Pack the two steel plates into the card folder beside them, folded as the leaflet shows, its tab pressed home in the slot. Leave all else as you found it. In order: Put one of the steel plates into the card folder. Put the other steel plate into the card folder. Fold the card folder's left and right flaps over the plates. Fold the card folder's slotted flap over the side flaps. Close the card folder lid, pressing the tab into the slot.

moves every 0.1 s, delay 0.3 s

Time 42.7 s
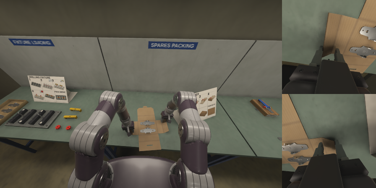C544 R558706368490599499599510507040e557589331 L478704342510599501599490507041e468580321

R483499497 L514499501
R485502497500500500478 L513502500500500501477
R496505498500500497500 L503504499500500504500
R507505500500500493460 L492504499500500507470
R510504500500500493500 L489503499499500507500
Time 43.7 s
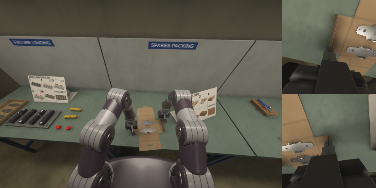C544 R552703368499600500600501508002e550586331 L482702343501600500600500508002e476579324

hold
R499501498500500494500 L501499499500500506500
R497499498500499488500 L502499499499500512500
R496499498501499485500 L503499499499500515500
R496499498501499485500 L503499498499500515500
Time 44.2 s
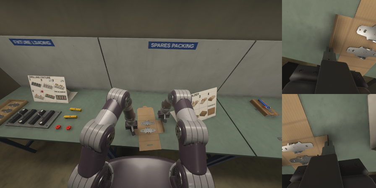C544 R552703368500600500600500507002e550586330 L482703343501600500600500508002e476579324

R496499498501499486500 L503499498499500515500
R496498499501499489500 L502499498499500512500
R498494498500500496500 L501495499500500504500
R499489498500501503500 L500490500500501496500
R499485497500502507500 L501485502501502492500
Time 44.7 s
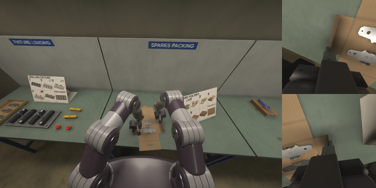C544 R550702368525597502597475507002e539587329 L484702343475597498597525508002e486582320

R498483496500503508500 L502484503501503491500
R496484495499504508500 L504484504500503492500
R494486494499504507500 L506485505500503493500
R493488495500504505500 L506488505500503495500
R495492495500503504500 L505492504500503495500
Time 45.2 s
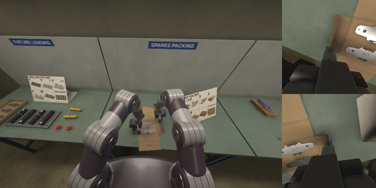C544 R549697367521598502598479505002e540582328 L485697343480598499598520505002e484577319

R501498496500502507500 L499498502500502493500
R508504497500502511500 L493504501500501489500
R511509498500501513500 L489509500500500487500
R511510499500500513540 L489510500500500488540
R507507499500500508540e514506501 L492507500500500493540e486504509
